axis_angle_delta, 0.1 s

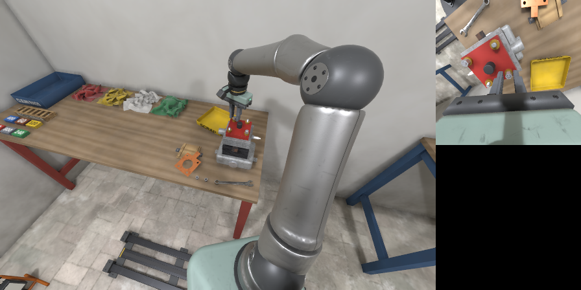R 557 -31 221, 0 0 -100, 76 65 0, 21. Head -10 48. Camera 10 136 679, 65 -11 -75, -17 -99 0

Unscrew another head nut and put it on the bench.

position: 0.0 0.1 0.0; rotation: 0.00 0.00 -1.00 27.5
head: -0.1 0.0
